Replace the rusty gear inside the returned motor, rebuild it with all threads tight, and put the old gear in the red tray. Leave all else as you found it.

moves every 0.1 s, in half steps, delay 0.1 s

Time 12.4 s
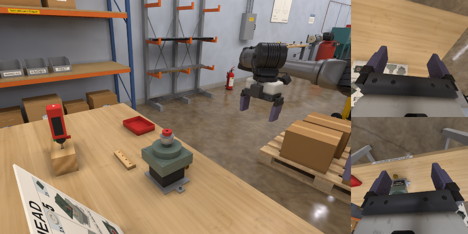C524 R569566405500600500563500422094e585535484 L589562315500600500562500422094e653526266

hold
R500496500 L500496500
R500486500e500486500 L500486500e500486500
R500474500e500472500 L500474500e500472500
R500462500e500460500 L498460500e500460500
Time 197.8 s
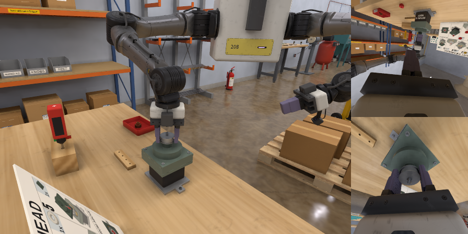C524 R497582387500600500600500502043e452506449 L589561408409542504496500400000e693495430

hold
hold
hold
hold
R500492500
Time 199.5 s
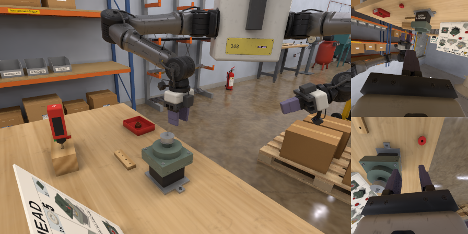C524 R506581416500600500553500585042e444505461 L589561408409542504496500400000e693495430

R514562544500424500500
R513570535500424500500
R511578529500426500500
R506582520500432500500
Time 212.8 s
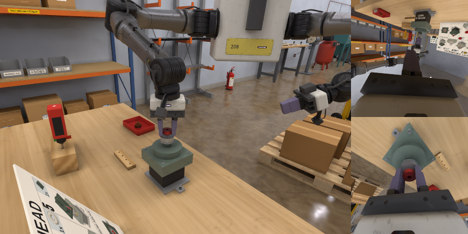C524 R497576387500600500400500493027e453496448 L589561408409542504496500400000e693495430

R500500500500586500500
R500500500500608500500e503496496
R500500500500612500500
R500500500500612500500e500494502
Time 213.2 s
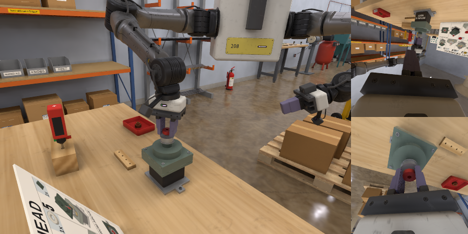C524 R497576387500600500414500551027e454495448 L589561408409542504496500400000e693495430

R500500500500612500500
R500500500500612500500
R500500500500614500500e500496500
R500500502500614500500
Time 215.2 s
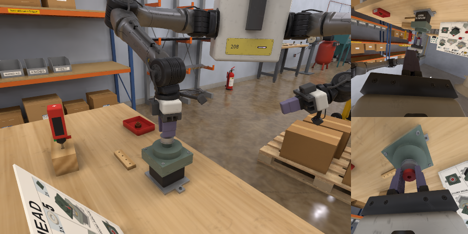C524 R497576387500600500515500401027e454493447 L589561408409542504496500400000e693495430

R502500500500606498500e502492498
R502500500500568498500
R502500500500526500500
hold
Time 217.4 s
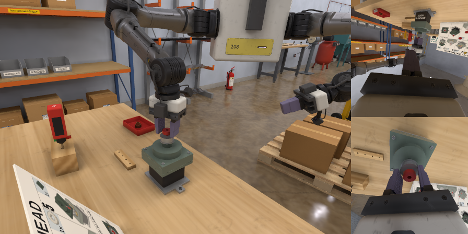C524 R497576387500600500596500473038e454494447 L589561408409542504496500400000e693495430

R500500500500384500500
R500500500500386500500e500500500
R500500500500386502500
R500500498500384502500
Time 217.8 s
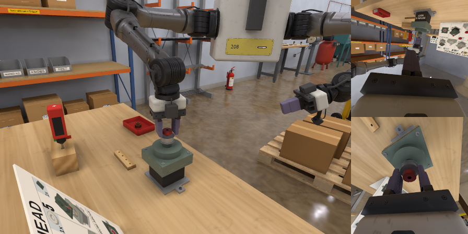C524 R497576387500600500585500552038e454494448 L589561408409542504496500400000e693495430

R500502500500384500500
R500500500502386500500e500502500
R500498500500386500500
R500500500500384500500e503498496
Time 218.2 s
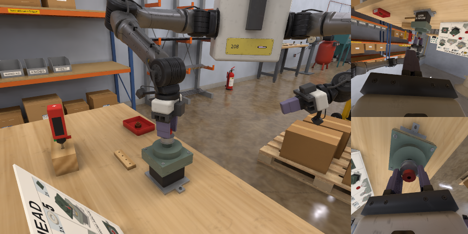C524 R497576387500600500520500598038e454495448 L589561408409542504496500400000e693495430

R500500500500384500500
R500500500500384500500
R500500500500386500500e500502500
R500500500500386500500
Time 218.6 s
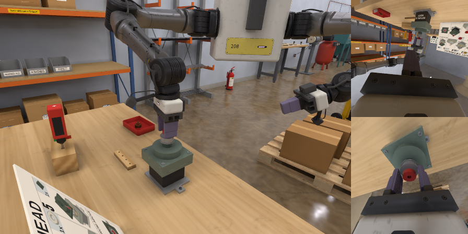C524 R497576388500600500441500581038e453495448 L589561408409542504496500400000e693495430

R500500500500384500500e500500500
R500500500500388500500
R500500500500406500500e500498500
R500500500500428500500
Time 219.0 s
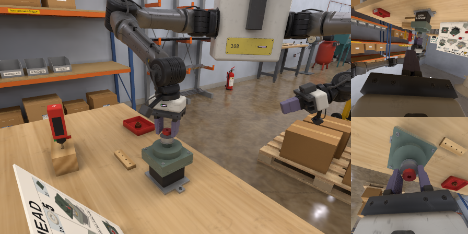C524 R497576388500600500402500517038e453495448 L589561408409542504496500400000e693495430

R500500500500452500500
R500502500500472500500
R500500500
hold
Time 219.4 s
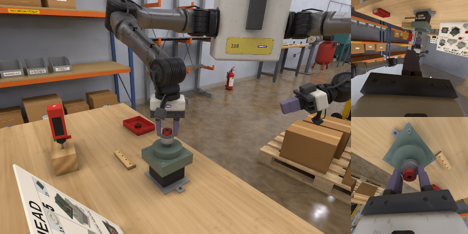C524 R497576388500600500400500493038e453496448 L589561408409542504496500400000e693495430

R500498500500500500500
R500500500500500500462
R500500500
hold
hold
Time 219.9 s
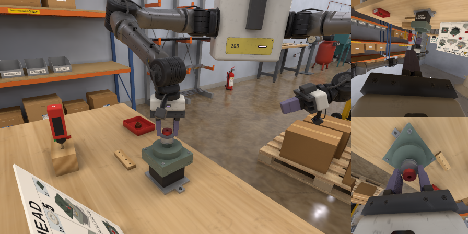C524 R497576388500600500400500493033e453496448 L589561408409542504496500400000e693495430

hold
hold
R500500500500524500500
R500500500500566500500e502492498
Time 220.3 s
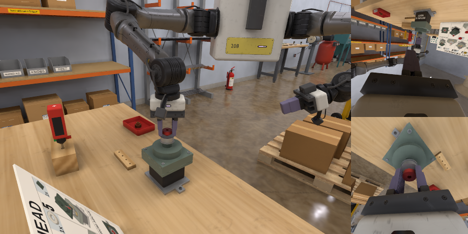C524 R497576388500600500400500499028e453496448 L589561408409542504496500400000e693495430

R500500500500598500500
R500500500500610500500
R500500500500614500500
R500500500500614500500e500498500
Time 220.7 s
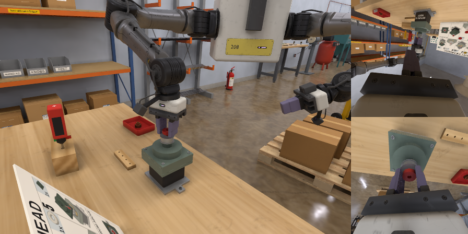C524 R497576387500600500426500567028e453496448 L589561408409542504496500400000e693495430

R498500500500612500500
R498500500500612500500e503496496
R498500500500614500500
R498500502500614500500e503496496
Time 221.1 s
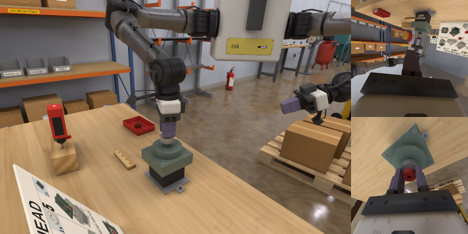C524 R497576387500600500497500600028e454495448 L589561408409542504496500400000e693495430

R498500502500612500500
R498500502500612500500
R498500502500614500500e500500500
R500500502500614500500
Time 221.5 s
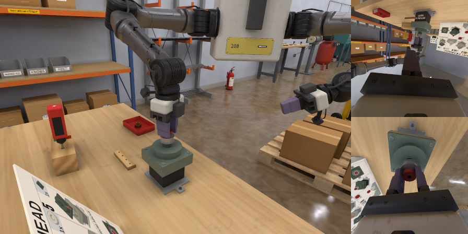C524 R497576387500600500570500571028e454495448 L589561408409542504496500400000e693495430

R500500502500612500500e502492498
R499500504500612500500
R499500504500612500500
R499500504500612500500e500498500
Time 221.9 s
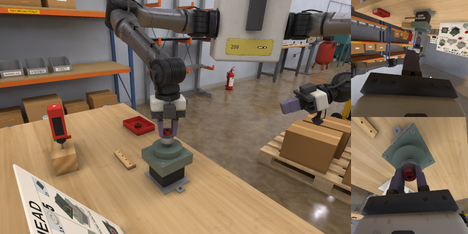C524 R497576387500600499600500499028e454494448 L589561408409542503496500400000e693495430

R499500504502612500500
R502500502502614498500e503498496
R502500502500614498500
R502500502500612500500e502492498
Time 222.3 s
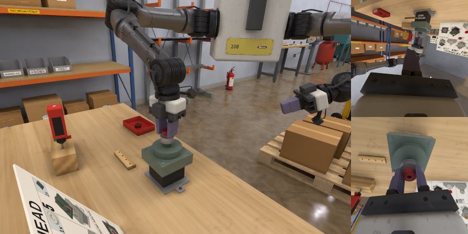C524 R497576387500600500568500427028e454494447 L589561408409542504496500400000e693495430

R502500502500612500500
R502500502500612500500
R502500502500612498500e500496500
R502500502500614498500
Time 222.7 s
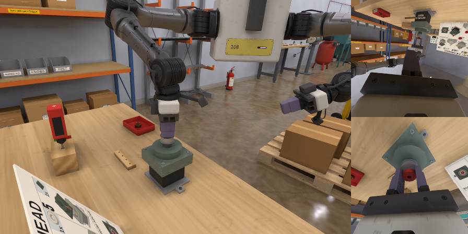C524 R497576387500600500495500400028e454493447 L589561408409542504496500400000e693495430

R502500500500590500500
R502500500500546500500
hold
hold
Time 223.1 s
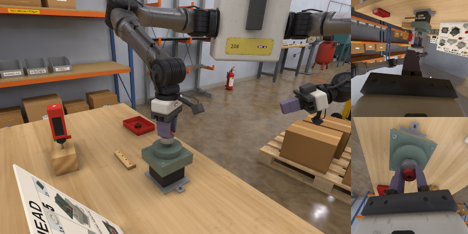C524 R497576387500600500456500410028e454493447 L589561408409542504496500400000e693495430

R502500500500500500510
R502500500500500500509
hold
hold
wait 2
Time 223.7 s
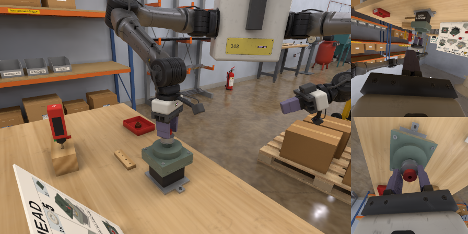C524 R497576387500600500456500410037e454493447 L589561408409542504496500400000e693495430

R498500500500492500500
R498500500500454500500
R500500500500412500500e500500500
R500500500500390500500
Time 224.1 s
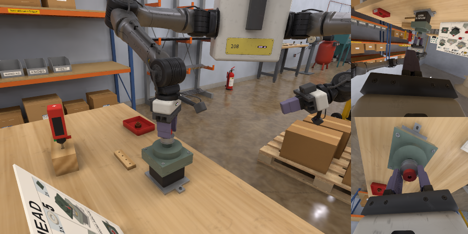C524 R497576387500600500486500401037e454493447 L589561408409542504496500400000e693495430

R500500500500386500500
R500500502502384500500e500500500
R500500500502384500500
R500500498500384500500
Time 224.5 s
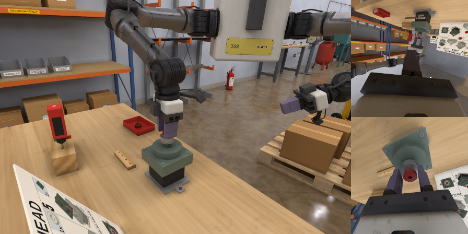C524 R497576388500600500555500416037e454494447 L589561408409542504496500400000e693495430

R500500500500386500500e500502500
R500500502500386500500
R500498500500384500500e500498500
R500500500500384500500
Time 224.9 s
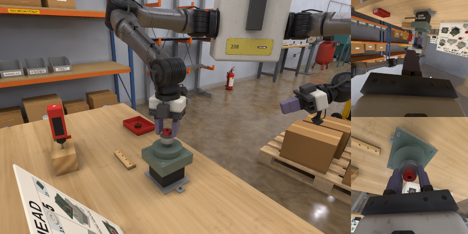C524 R497576387500600500600500493037e454494448 L589561408409542504496500400000e693495430

R500500500500384500500
R500502500500386500500e500502500
R500500500500386500500
R500500498500384502500
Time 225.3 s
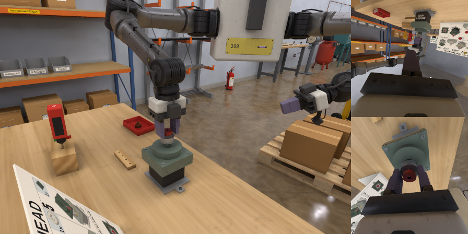C524 R497576387500600500573500569037e454495448 L589561408409542504496500400000e693495430

R500500500500384502500e500500500
R500500500500384500500
R500500500500386500500e500500500
R500500500500386500500
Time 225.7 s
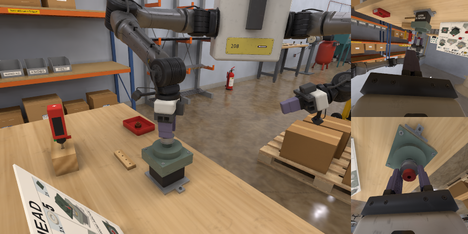C524 R497576387500600500499500600037e454495448 L589561408409542504496500400000e693495430

R500500500500384500500e503500496
R500500500500384500500
R500500500500386502500
R500500502500386502500e500500500
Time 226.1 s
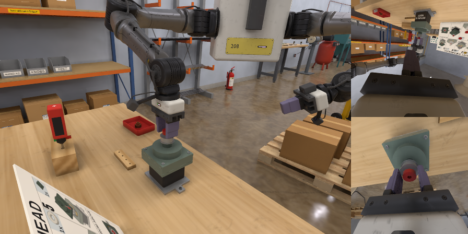C524 R497576387500600500426500567037e453496448 L589561408409542504496500400000e693495430

R500500500500388500500
R500498498500404500500
R500500500500428500500e500500500
R500500500500454500500
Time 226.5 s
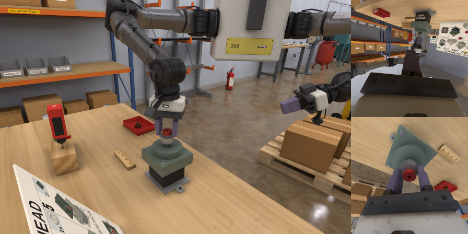C524 R497576387500600500401500511037e453496448 L589561408409542504496500400000e693495430

R500500500500472500500
hold
hold
R500500500500500500500
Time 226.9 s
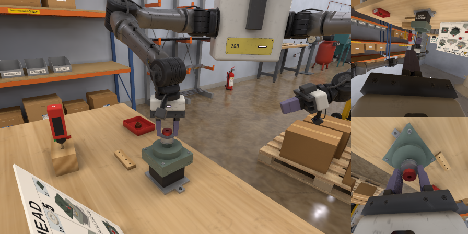C524 R497576387500600500400500493037e453496448 L589561408409542504496500400000e693495430

R500500500500500500462
hold
hold
hold
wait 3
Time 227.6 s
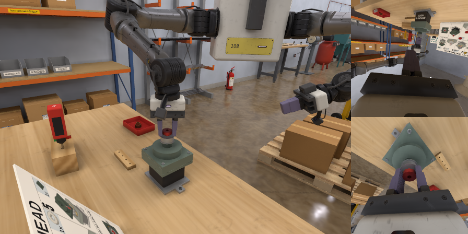C524 R497576388500600500400500493028e453496448 L589561408409542504496500400000e693495430

hold
R500500500500524500500
R500500500500566500500e503498496
R500500500500600500500
R500500500500610500500e502494498
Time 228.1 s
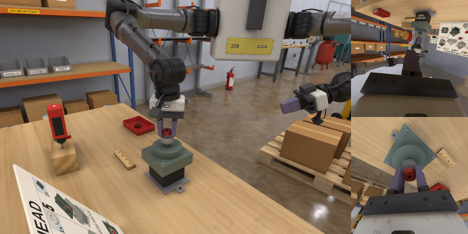C524 R497576388500600500401500514028e453495448 L589561408409542504496500400000e693495430

R500500500500612500500
R500500500500612500500
R500500500500614500500e500496500
R498500500500614500500
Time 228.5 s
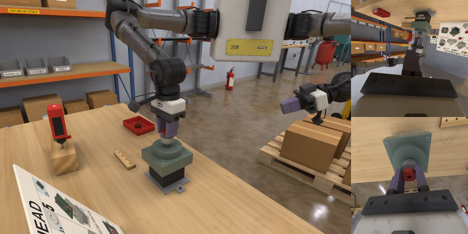C524 R497576387500600500449500586028e454495448 L589561408409542503496500400000e693495430

R498500500500612500500
R498500502500612500500e500500500
R498500502500614500500
R498500502500614500500
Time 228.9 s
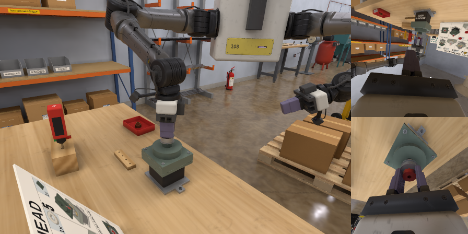C524 R497576387500600500527500596028e454495447 L589561408409542504496500400000e693495430

R500500502500612500500e500498500
R500500502500612500500
R500500502500614500500e502490498
R500500502500612500500
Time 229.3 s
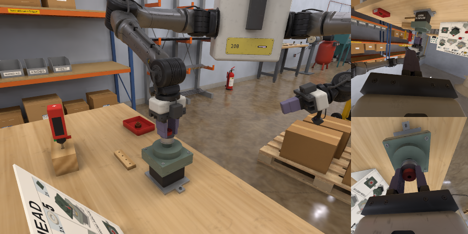C524 R497576387500600500588500547028e454494447 L589561408409542504496500400000e693495430

R499500504500612500500
R499500504500612500500
R500500502500614500500e500498500
R500500502500612500500
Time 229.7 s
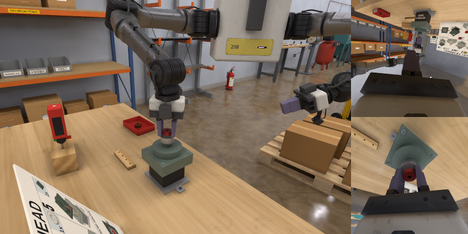C524 R497576387500600500595500469028e454495448 L589561408409542504496500400000e693495430

R502500502500612500500e502490498
R502500502500612500500
R502500502500612500500
R502500502500614498500e500498500
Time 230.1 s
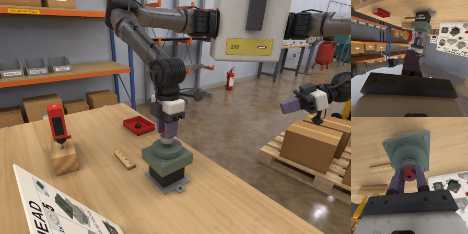C524 R497576387500600500553500415028e454494447 L589561408409542504496500400000e693495430

R502500502500614498500
R502500502500612500500
R502500500500588500500e503498496
R502500500500546500500
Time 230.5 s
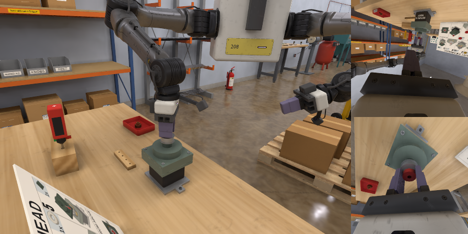C524 R497576387499600500467500406028e454494447 L589561408409542504496500400000e693495430

hold
hold
R500500500500500498500
hold
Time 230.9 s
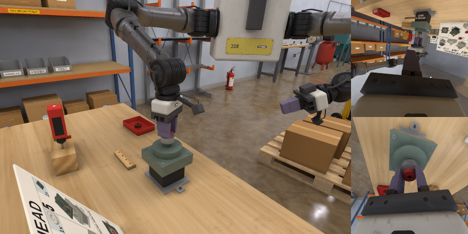C524 R497576387499600500456500410028e454493447 L589561408409542504496500400000e693495430

hold
hold
R502500500500500500510
R502500500500500500509
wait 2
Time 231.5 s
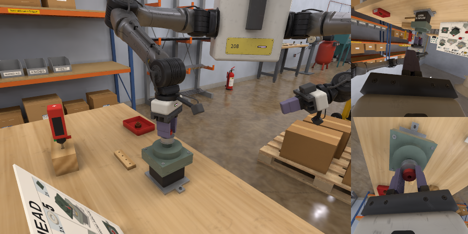C524 R497576387500600500456500410028e454493447 L589561408409542504496500400000e693495430

hold
hold
R498500500500476500500
R498500500500434500500
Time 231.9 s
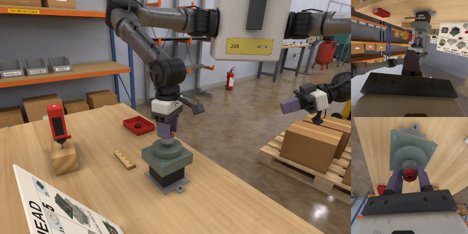C524 R497576387500600500461500408037e454493447 L589561408409542504496500400000e693495430

R500500500500400500500e500502500
R500500500500388500500
R500500500500388500500e500500500
R500500502500388500500
